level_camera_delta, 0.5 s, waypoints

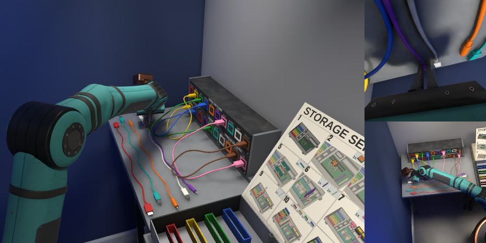R -134 622 1184, -18 71 69, -97 0 -25, 9. Camera 641, 1 48 88, 100 -2 0

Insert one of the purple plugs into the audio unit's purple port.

R474438455500547499491
